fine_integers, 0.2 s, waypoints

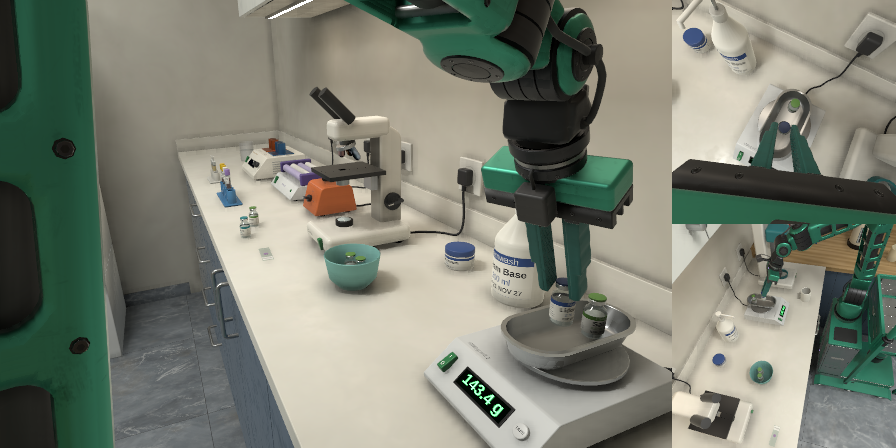R 767 116 164, 38 13 -92, 32 -95 0, 24. Camera 351 -238 412, 34 88 -32, 93 -37 -4
76713,11644,16351,-29679,-4862,-6204,2354

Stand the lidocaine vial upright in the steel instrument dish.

76680,11698,16050,-29679,-4865,-6234,18
